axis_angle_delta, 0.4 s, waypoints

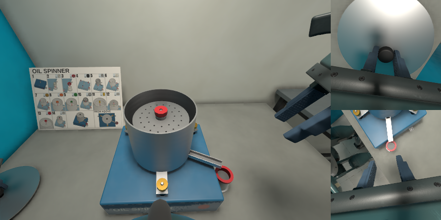R 283 -234 323, 12 32 -94, 94 -35 0, 44. L 301 521 31, 0 0 -100, -100 1 0, 31. Base. Head -2 38. Camera 115 -3 493, 79 -3 -62, -3 -100 0

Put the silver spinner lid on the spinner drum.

right rotation: -0.81 -0.10 0.57 0.1
left position: 0.2 -1.2 14.7; rotation: -0.13 -0.99 -0.05 0.1; gripper: 2.0
base: 0.0 0.0 0.0
head: 0.1 0.0
